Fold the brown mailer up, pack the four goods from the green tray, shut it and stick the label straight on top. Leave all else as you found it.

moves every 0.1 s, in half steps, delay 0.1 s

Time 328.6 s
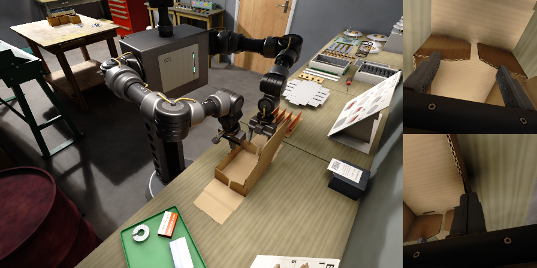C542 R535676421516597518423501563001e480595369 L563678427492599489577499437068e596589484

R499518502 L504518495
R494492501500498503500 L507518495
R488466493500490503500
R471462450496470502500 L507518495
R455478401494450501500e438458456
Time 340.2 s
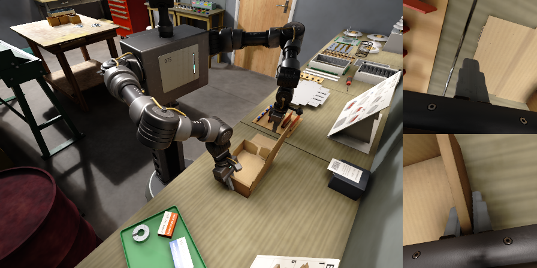C542 R532693378531592475437501423010e470596362 L592686458500600500439500421000e605585508

hold
hold
hold
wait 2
L505504494
hold
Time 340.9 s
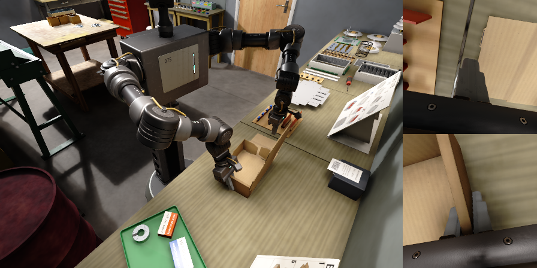C542 R532693378531592475437501423010e470596362 L593687458501600500436500423000e605586508

hold
hold
L503504497
hold
hold
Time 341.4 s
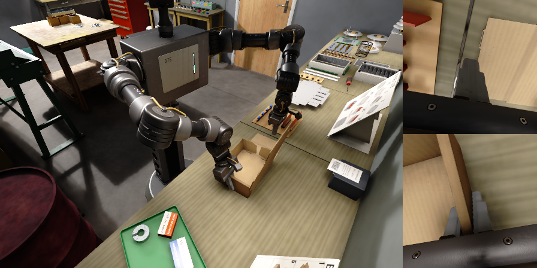C542 R532692378531592475437500422009e471596362 L593688457501600500436500423000e605586507

R505530491
R505538491
R505546491
R505550491
hold
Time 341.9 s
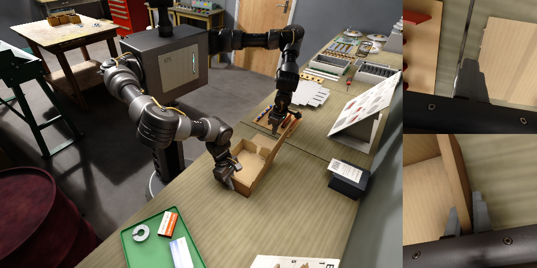C542 R532692378531592475437500423010e471596362 L593687458501600500436500423000e605586507

R505550491
hold
hold
hold
hold
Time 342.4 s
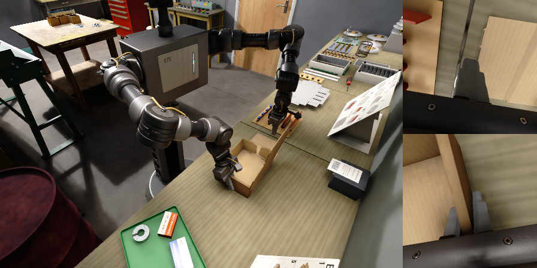C542 R532693378531592475437500423010e471596362 L593688458501600500436500423000e605586507

hold
R506546489
R506534489
R506520489e503512503
R506518489e503510503
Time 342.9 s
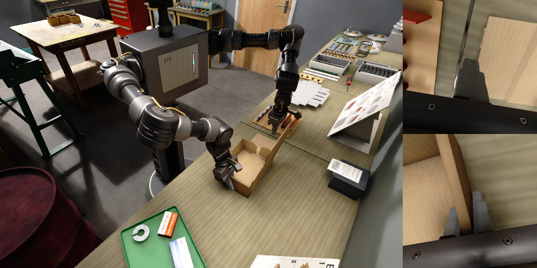C542 R532693379531592475437500423010e471596362 L593688458501600500436500423000e605586507

Re504510501 L504502495
hold
hold
hold
L486486489500476503510
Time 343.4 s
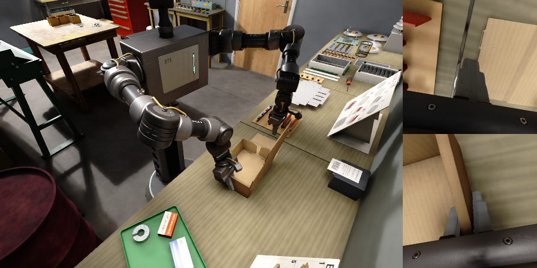C542 R532693379531592475437500423010e471595363 L593688457501600500436500423000e605586507

L470466480501450506521
L458450473499430507500
L453448472501426508530e493472486
L453448469501424508500
L451450465501422508513
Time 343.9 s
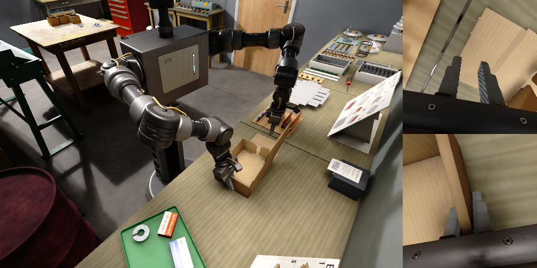C542 R532693379531592475437500423010e471595363 L585678453496600499475498403033e604581505

L447456451501420508500
L441464436501422508513
L433478411499424507500
L427492391499426507513
L424500375499426507500e450514391
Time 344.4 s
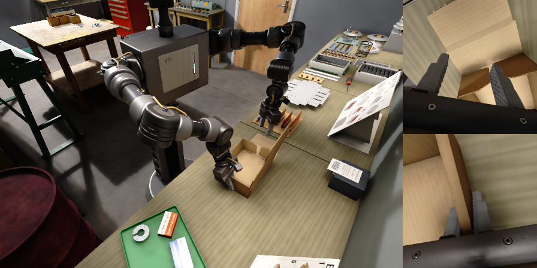C542 R532693379531592475437500423010e471595363 L571669439493600494536497407065e599581492

L427506375499430507509e444516395
L434522386499436507500e445526406
L444546405498448506500e448546418
L466572438499466504500e463560444
L484588469499482502500e481560469
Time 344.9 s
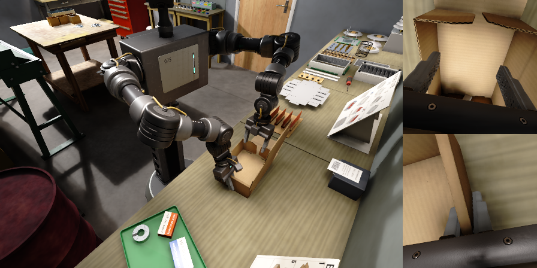C542 R532693379531592475437500423010e471595363 L555674414491599490577500436080e586588471

L501586493e496558489
L504576498e497548495
L504562498
L503554497
L503546497
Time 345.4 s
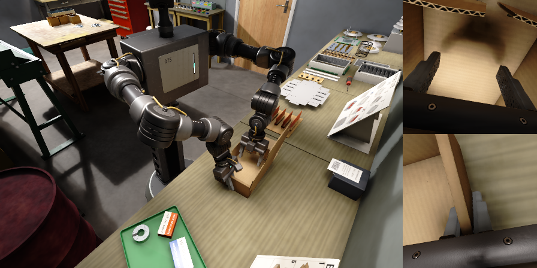C542 R532693379531592475437500423010e471595363 L554691412492599489580500440080e585599469

R506514489494500492506 L503536497
R510504490494496492500 L504522498
R516490490492492491500 L503520500
R520476485490492490500
R522472482490496490500
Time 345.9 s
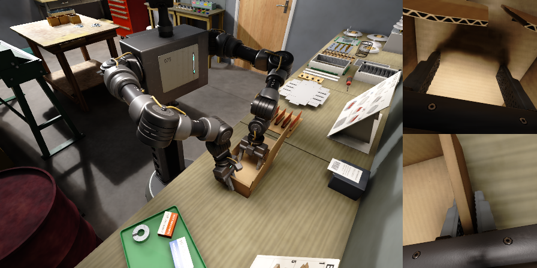C542 R533691378533591475439500421016e470594362 L554694412492599489580500440079e585601469

R521480481492500491500
R518494484494500492493
R513504487
hold
hold
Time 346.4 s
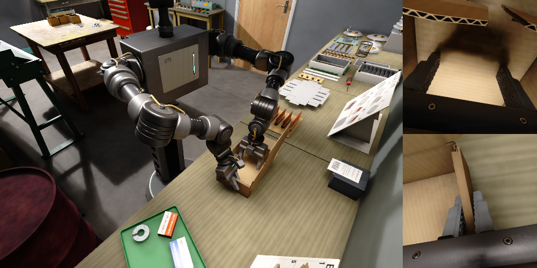C542 R536688375539587471440500420009e470593362 L554694412492599489580500440079e585601469

R505504497500500500497
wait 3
R505506497
R505516497
R505532497
R505548497
R505562497
R504558498502500501506
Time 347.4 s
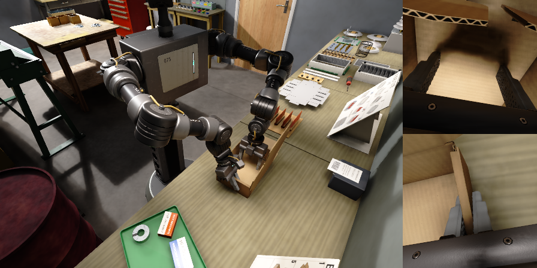C542 R537690375539587470440500420009e470596362 L554694412492599489580500440079e585601468

hold
hold
hold
hold
hold
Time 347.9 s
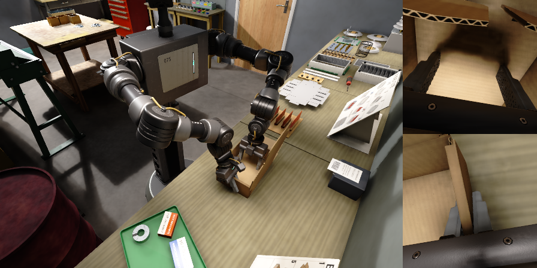C542 R536691376536589472440500420009e471596362 L554694412492599489580500440079e585601468

hold
hold
hold
R511540493493500489500
R513540490489500485500
hold
